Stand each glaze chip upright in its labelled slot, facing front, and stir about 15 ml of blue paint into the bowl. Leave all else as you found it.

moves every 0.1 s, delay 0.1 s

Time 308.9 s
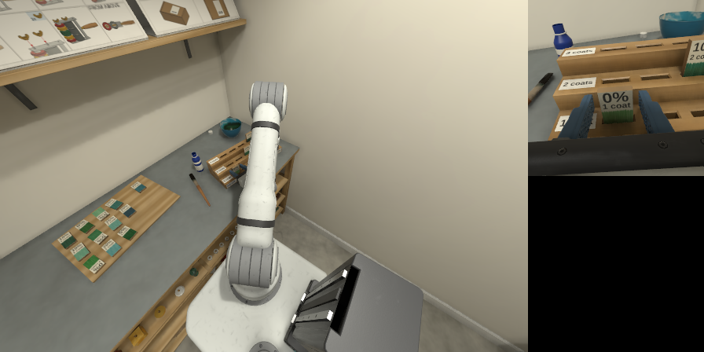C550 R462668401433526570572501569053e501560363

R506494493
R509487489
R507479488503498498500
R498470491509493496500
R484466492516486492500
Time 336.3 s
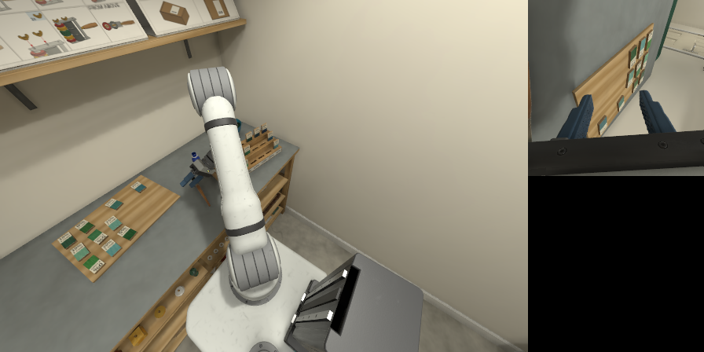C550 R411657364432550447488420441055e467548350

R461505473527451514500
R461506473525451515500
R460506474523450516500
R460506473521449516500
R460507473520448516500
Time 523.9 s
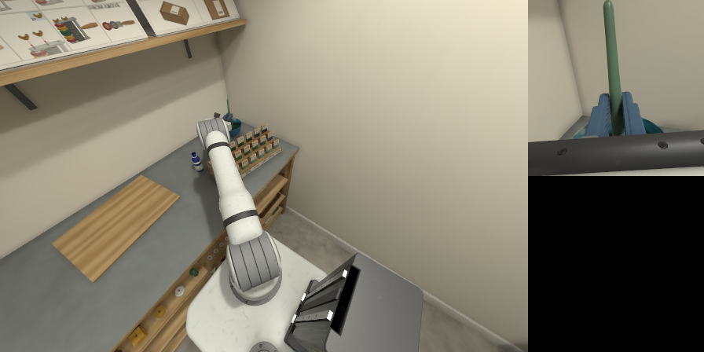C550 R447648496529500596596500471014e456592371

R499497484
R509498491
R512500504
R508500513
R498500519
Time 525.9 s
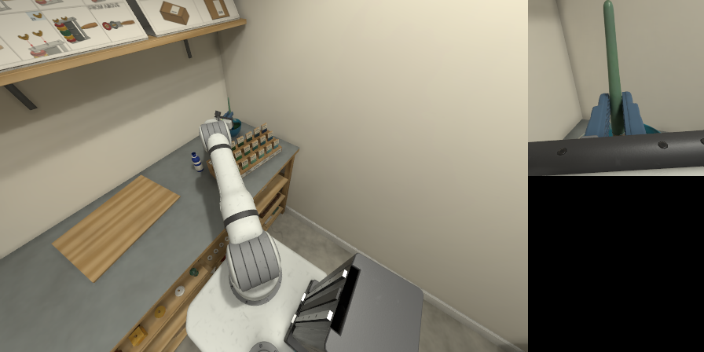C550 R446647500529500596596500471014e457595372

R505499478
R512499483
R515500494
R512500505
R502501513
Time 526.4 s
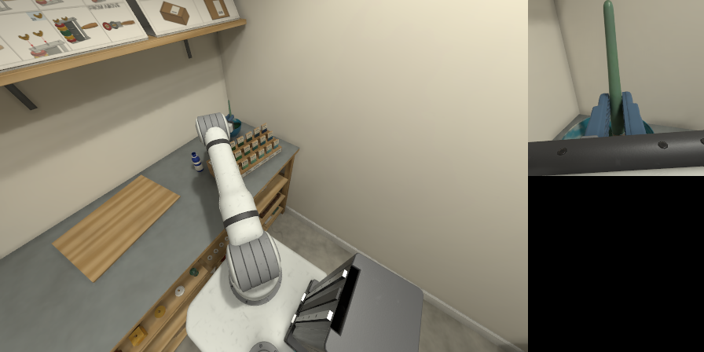C550 R450647492529500596596500471014e457587370

R491500516
R481499511
R477499504
R480500495
R488500489
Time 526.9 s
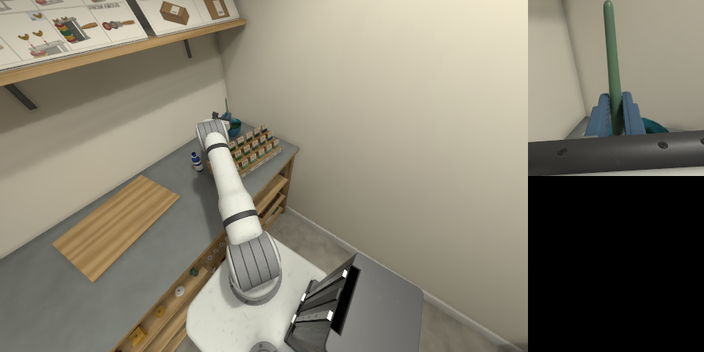C550 R443647497529500596596500471014e455593371

R500499488
R511499492
R519500502
R519500512
R512500519
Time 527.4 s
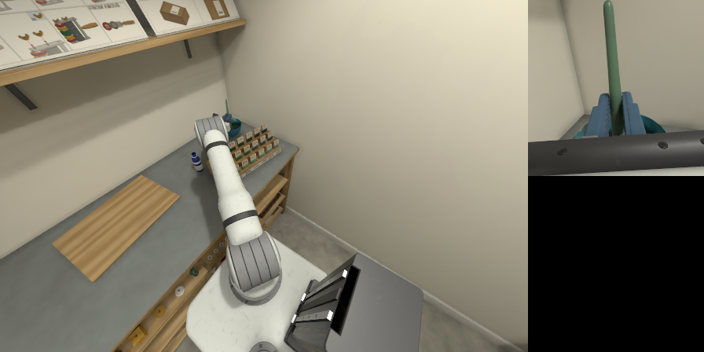C550 R446647495529500596596500471014e455590370

R504500521
R494500515
R488499505
R489499493
R494498484
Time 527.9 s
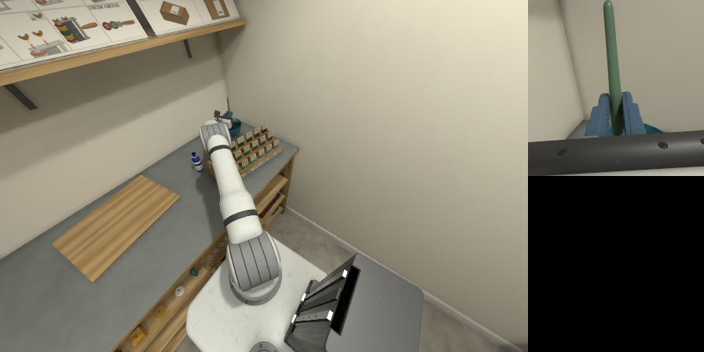C550 R445647501529500596596500471014e457597372

R505499480
R514500481
R520500490
R519500500
R510500508
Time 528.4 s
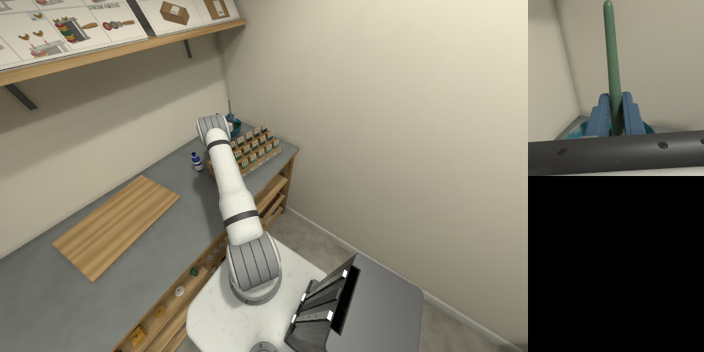C550 R450647494529500596596500471014e457588371

R499500512
R487500509
R480500503
R478499494
R482500486
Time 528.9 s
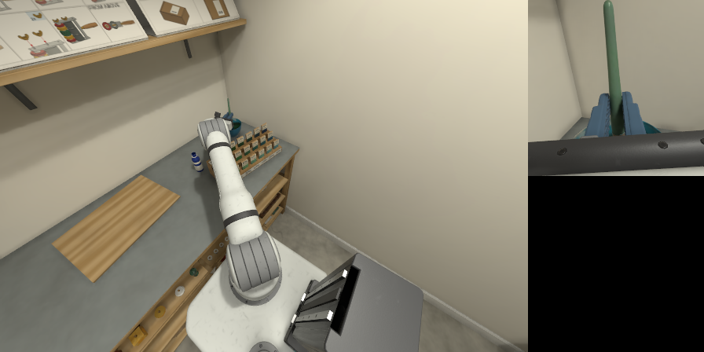C550 R446647497529500596596500471014e457592371

R493499484
R503499486
R512499496
R515500507
R510500518
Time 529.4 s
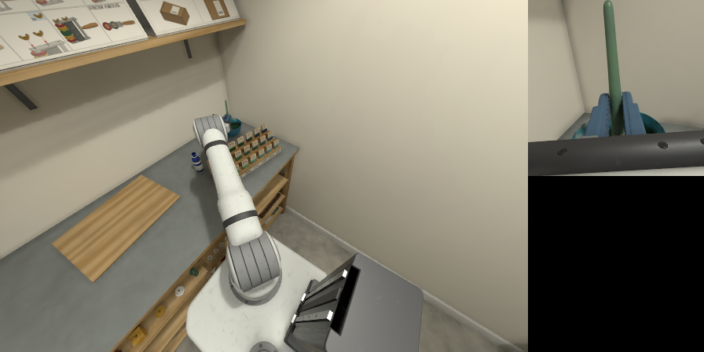C550 R446647492529500596596500471014e455588370

R503500522
R494500520
R487500513
R486499502
R490500492
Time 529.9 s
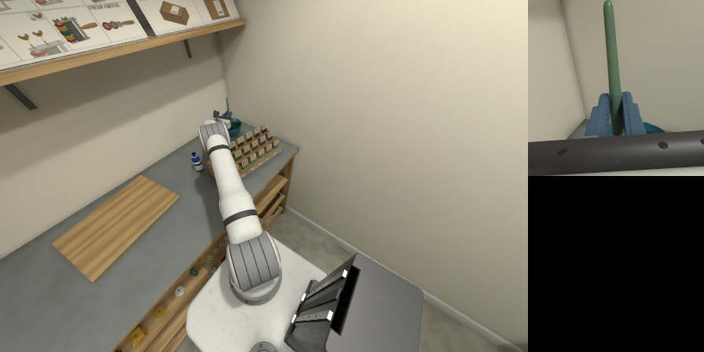C550 R444648501529500596596500471014e456597372

R502499485
R512499484
R520499490
R523500498
R518500507
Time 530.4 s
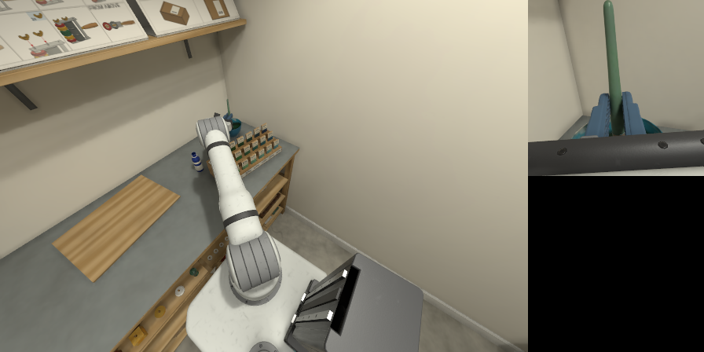C550 R448647495529500596596500471014e456590371

R509500512
R497500511
R487500505
R482499494
R482499486
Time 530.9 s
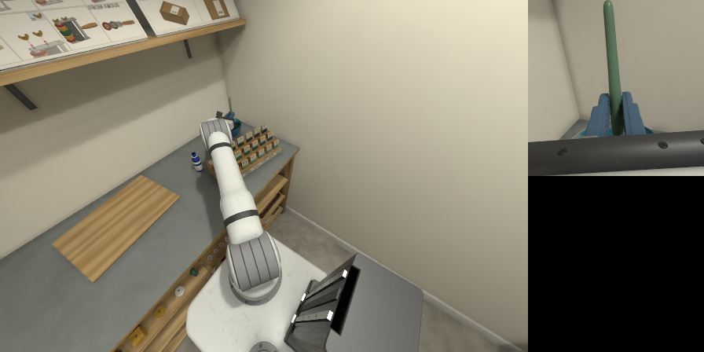C550 R448648499529500596596500471014e458593372

R489499488
R496500495
hold
hold
hold
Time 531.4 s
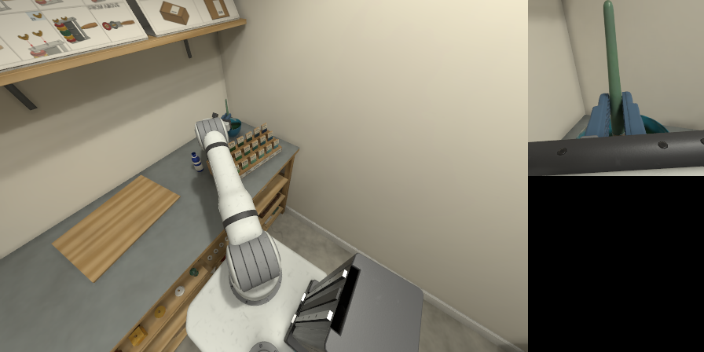C550 R444647495529500596596500471014e455591370

hold
hold
R501499491
R504500484
R508499487
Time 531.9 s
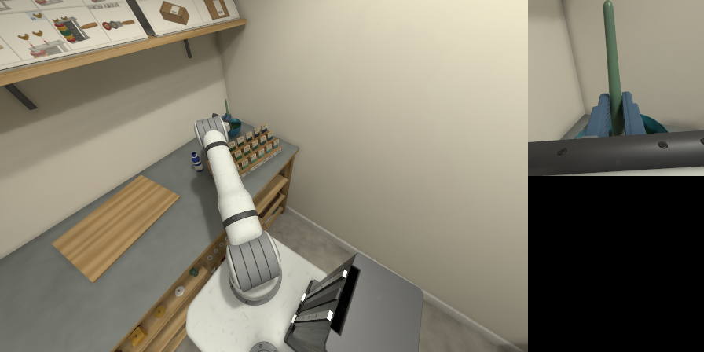C550 R445647493529500596596500471014e455590370

R512500498
R510500511
R504500518
R493500520
R484500516
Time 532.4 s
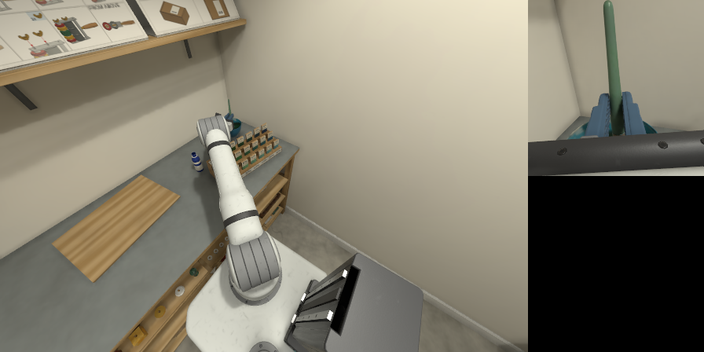C550 R448647496529500596596500471014e457590371

R480500507
R484499497500500500500
R494499490
R504499487
R516500492
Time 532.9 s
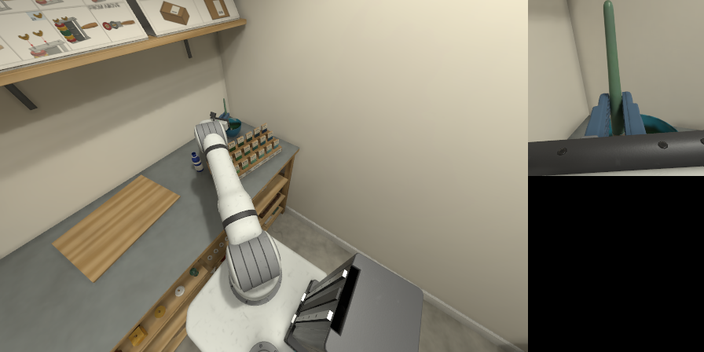C550 R442647497529500596596500471014e454594371

R523499499
R522500509
R515499515
R504500515
R494500511
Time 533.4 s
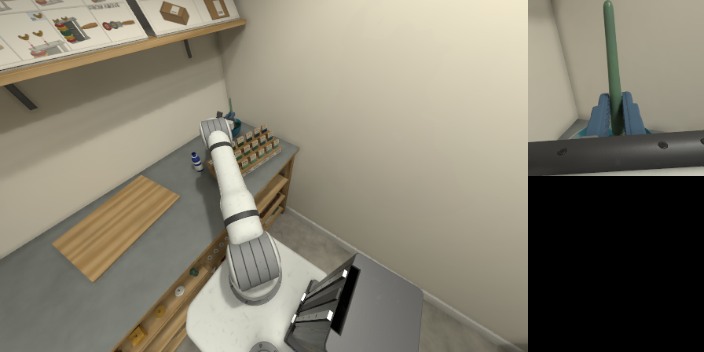C550 R450647499529500596596500471014e458592372

R488500500
R486500489
R492500480
R499499477
R509499482
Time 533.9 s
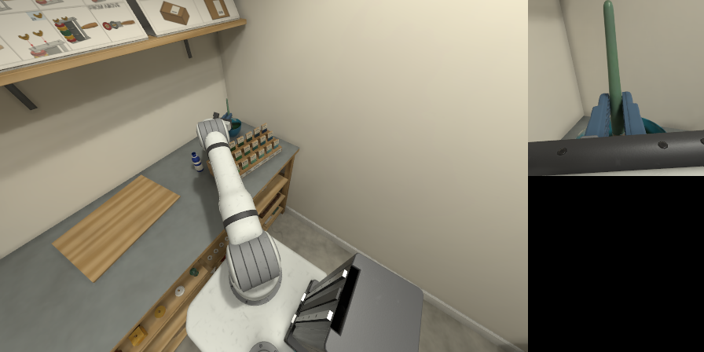C550 R446648496529500596596500471014e456592371

R514499489
R514500501
R507499511
R495501516
R485500515
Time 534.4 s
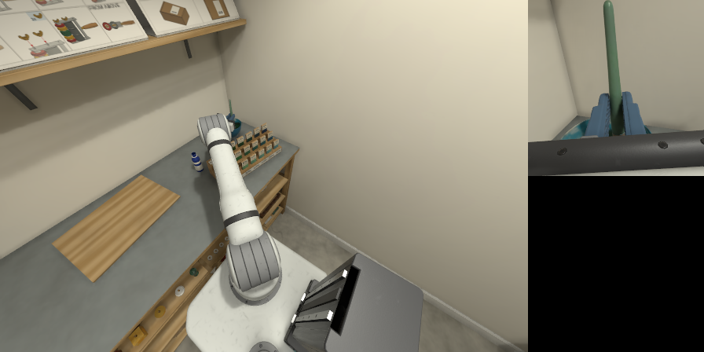C550 R450647495529500596596500471014e458588371

R478500507
R478499498
R485500490
R495499488
R507499491
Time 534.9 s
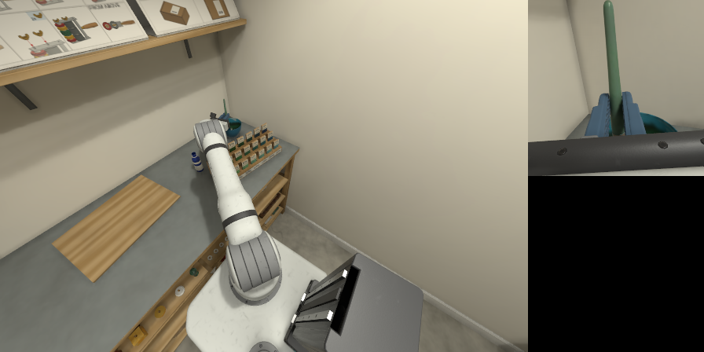C550 R442648495529500596596500471014e454593370

R516500498
R520500508
R516499516
R507499520
R498500518
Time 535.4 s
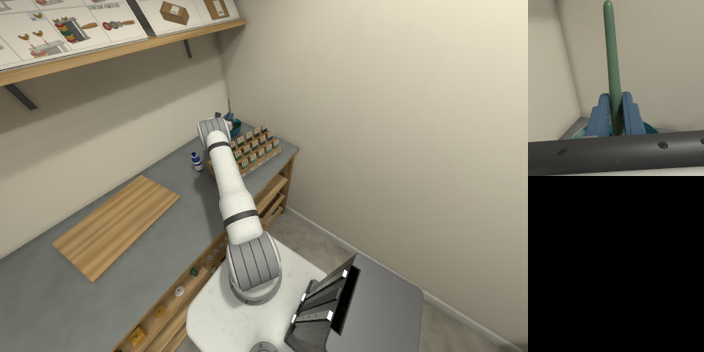C550 R448647498529500596596500471014e457592371

R491500509
R488500498
R492499487
R500499480
R511499480
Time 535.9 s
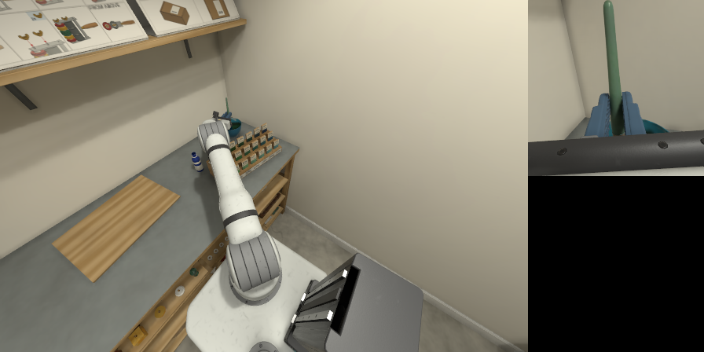C550 R445648498529500596596500471014e456595372

R517499485
R519500496
R514500505
R503500511
R492500512
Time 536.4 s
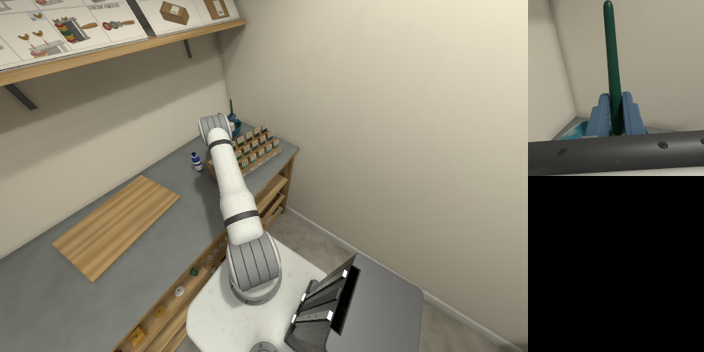C550 R452647495529500596596500471014e459588371

R482500506
R478500498
R480499489
R488499484
R500499486
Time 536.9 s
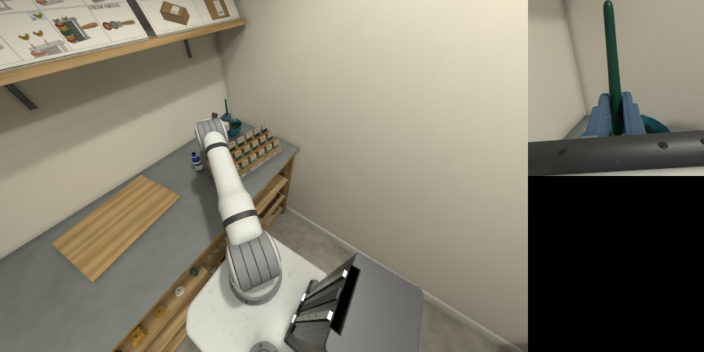C550 R443647495529500596596500471014e455592370

R509500492
R514500503
R513500513
R506499521
R498500522
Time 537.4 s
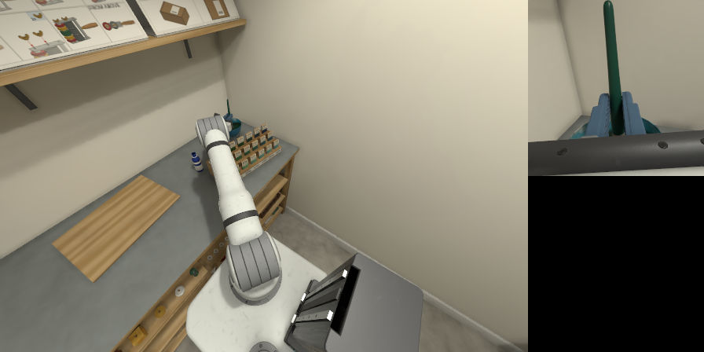C550 R447647495529500596596500471014e456589370

R490500516
R486500507
R488499495
R496499487
R508499484
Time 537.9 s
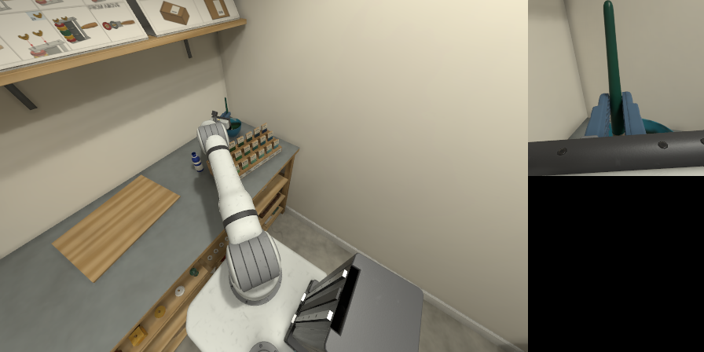C550 R443648499529500596596500471014e455597371

R518500486
R522499495
R521500503
R512500510
R502500512
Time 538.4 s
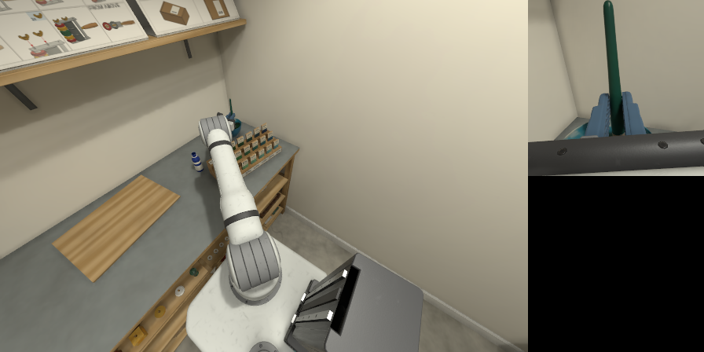C550 R451647496529500596596500471014e458590371

R490499508
R483499500
R482500488
R485500482
R492499486
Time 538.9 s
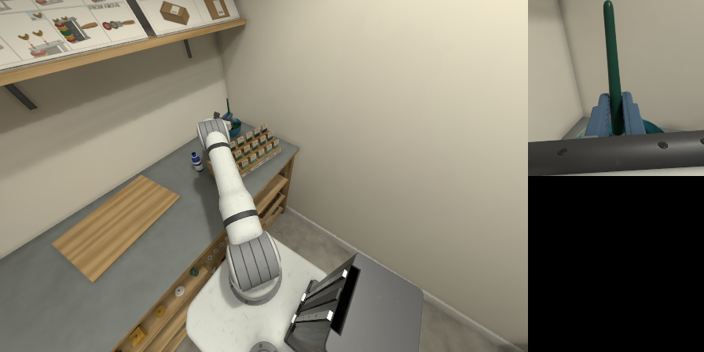C550 R446648496529500596596500471014e456593371

hold
hold
R500500500
hold
hold
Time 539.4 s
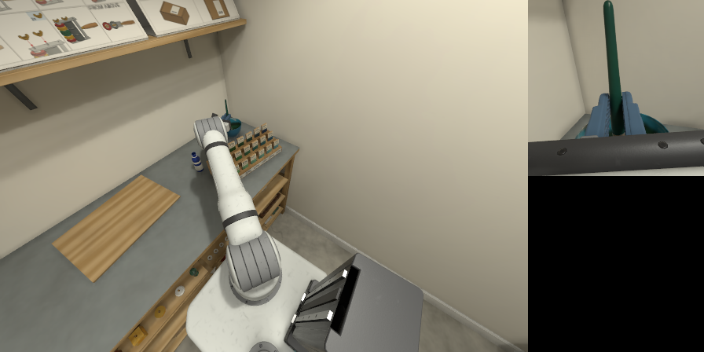C550 R444647494529500596596500471014e455590370

hold
R503500493
R508500489
R511499494
R512499505
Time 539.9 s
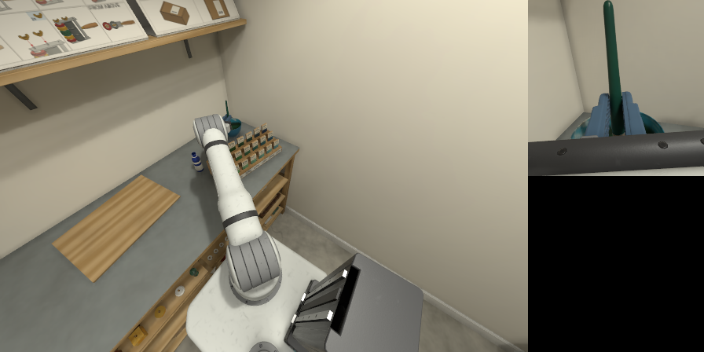C550 R446647491529500596596500471014e455588370

R506500516
R498500521
R488500518
R482500511
R482500501
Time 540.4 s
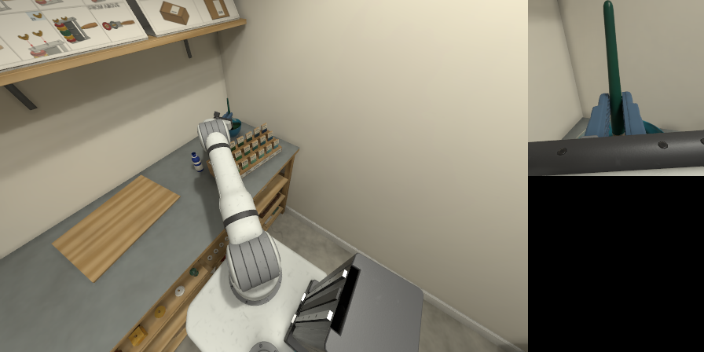C550 R445648499529500596596500471014e456594371

R489499493
R501499488
R512499488
R520500496
R523500504
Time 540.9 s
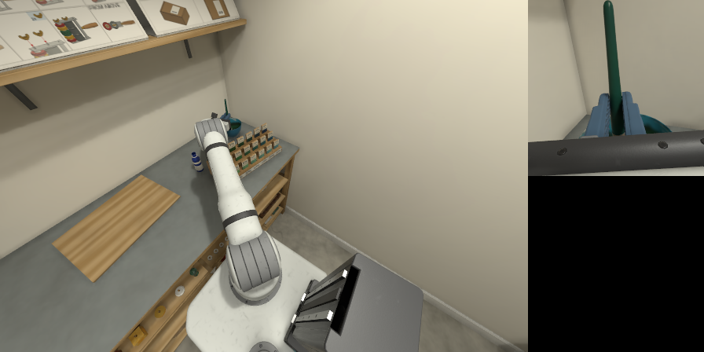C550 R445647495529500596596500471014e455592370

R518499513
R510499516
R497500512
R489501505
R486499493
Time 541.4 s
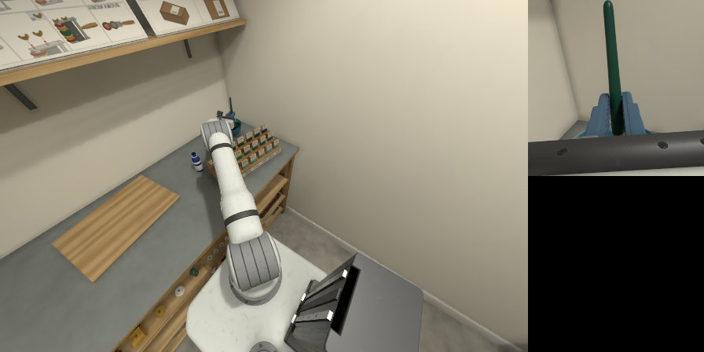C550 R449648501529500596596500471014e458594372

R488499483
R496499478
R505499478
R513500486
R515500496
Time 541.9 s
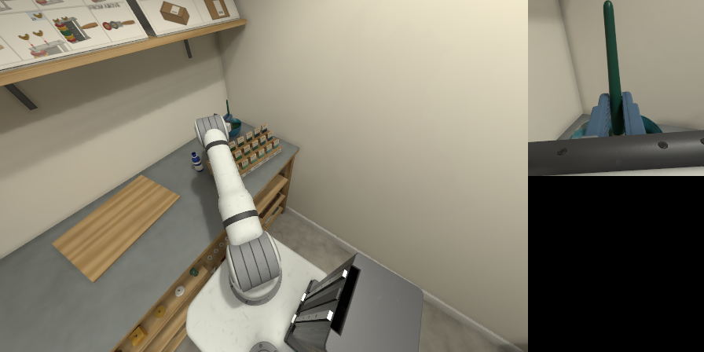C550 R447647492529500596596500471014e456589370

R509500508
R500500515
R489500516
R481500512
R478500502
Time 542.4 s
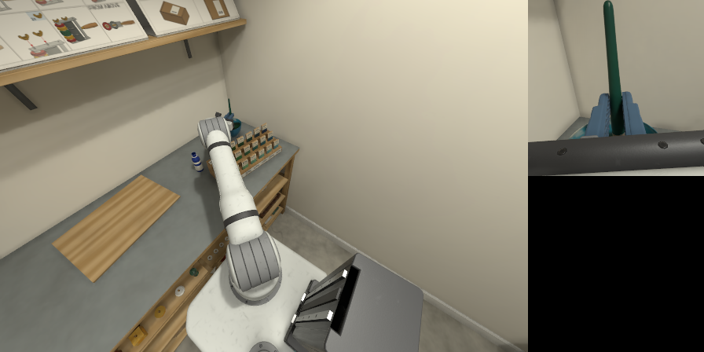C550 R447648497530500596596500470014e457591371

R480499495
R488498494
hold
hold
R501500500
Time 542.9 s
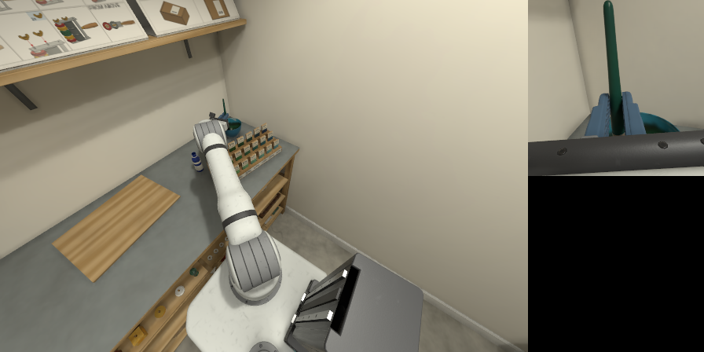C550 R441647496529500596596500471014e453594370

hold
hold
hold
hold
hold
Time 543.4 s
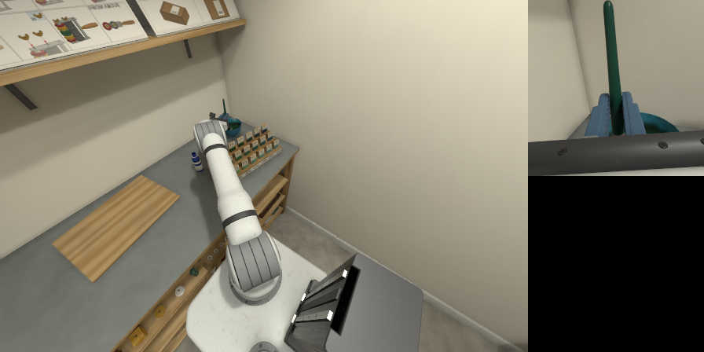C550 R441647496529500596596500471014e453594370

R501493500
R503485500
R506469500
R508456500
R508440500
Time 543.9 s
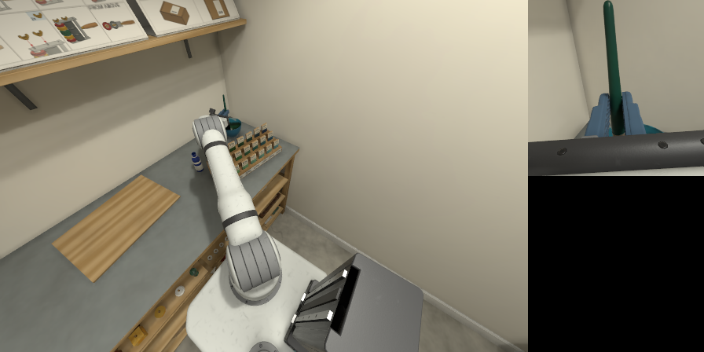C550 R442639496529500596596500471014e454589369

R508431498499500501500
R506426494498500505500
R504427488497501510500
R504433479494501518500
R504442471492502525500
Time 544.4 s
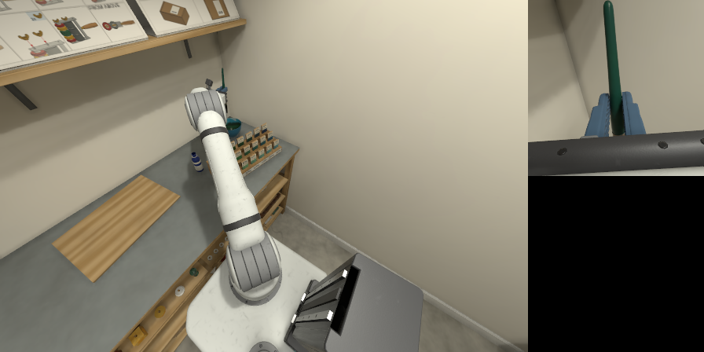C550 R445604493529506595595508470014e459565360

R505456461489505532500
R504472454487507536500
R502490450486510538500
R500503447486513538500
R498516443485516536500
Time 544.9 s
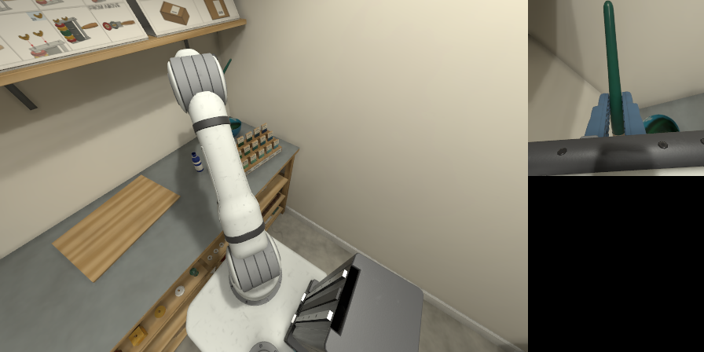C550 R447588471526541588572553454014e466539340

R495525440484518535500
R492532436483521533500
R488538433483523532500
R484543430482526530500
R482547427481527528500
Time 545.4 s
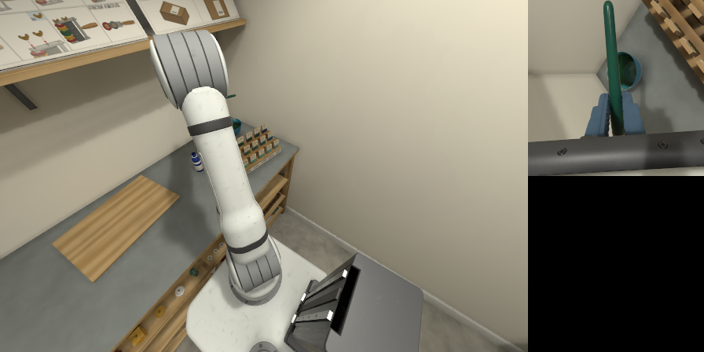C550 R443602439518574564513563423014e471528324

R479550426481528525500
R477553427480529522500
R474556429480529518500
R473559432481528516500
R474562438482526513500
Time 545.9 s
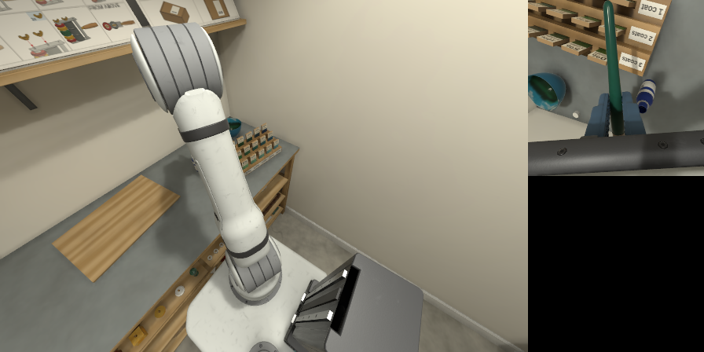C550 R431628403508595530452530418014e470525317

R477565446483524510500
R480569456486520507500
R484570466489516505500
R489568476492510503500
R494563486495506502500
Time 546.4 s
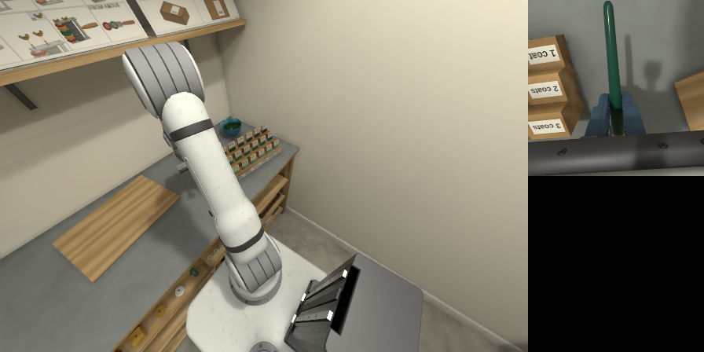C550 R421661379500600506422504437014e459532324

R497553493497503501500
R499540496
R500527499
R501518500
R501510500
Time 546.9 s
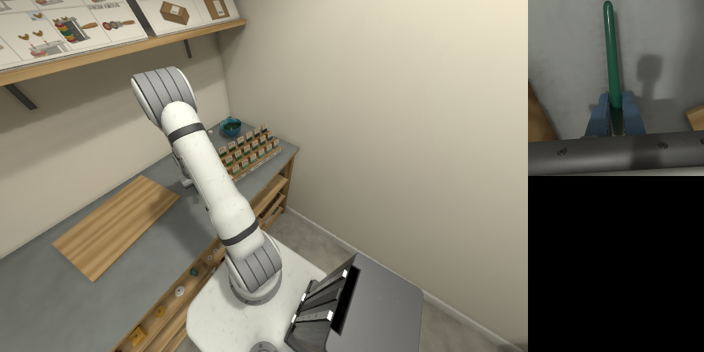C550 R420682377499600502420500440014e450544336

R500505500
hold
hold
hold
R500500500500500500531
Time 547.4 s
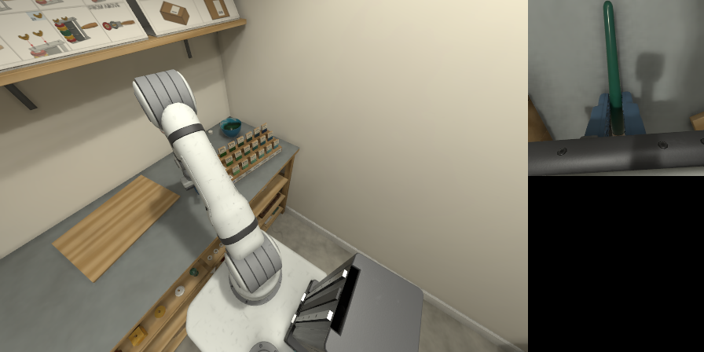C550 R420685377499600502420501440014e449546338

hold
hold
hold
hold
hold
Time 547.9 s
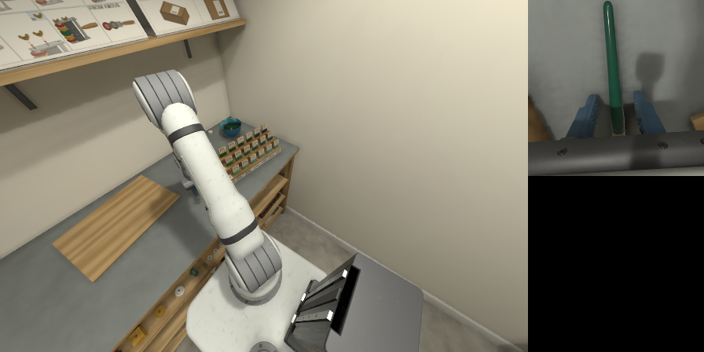C550 R420685377499600502420501440045e448546338

hold
hold
R501497499
R501493499
R502483498
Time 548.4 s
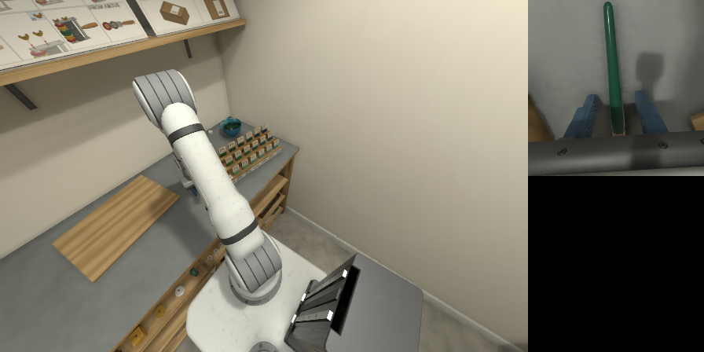C550 R420684376499600502420501440045e449546337

R503470496
R508457490
R514447482
R517448479
R515459482
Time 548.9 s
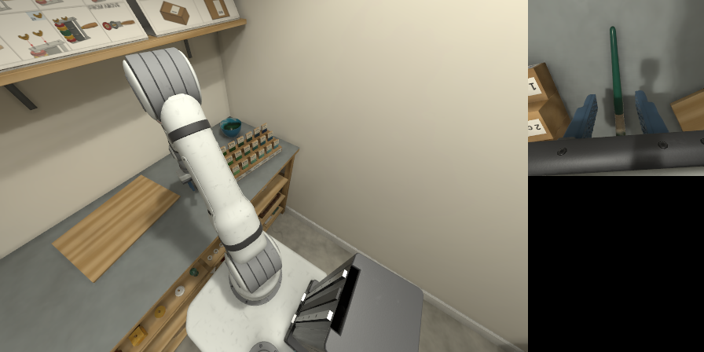C550 R424665371499600503420501440045e457534327

R510474488
R505486494
R502493497
hold
hold
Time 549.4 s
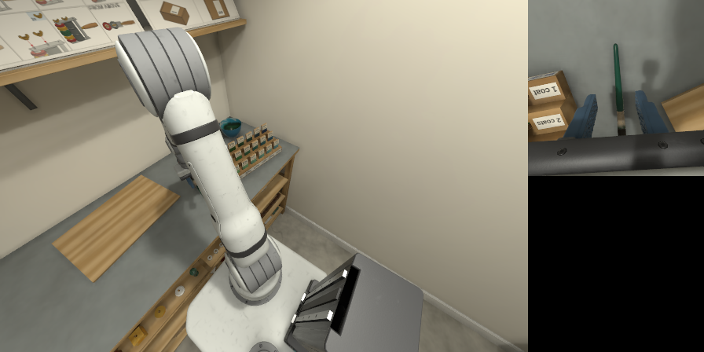C550 R428654367499600502420501440045e465526316

hold
hold
hold
hold
hold
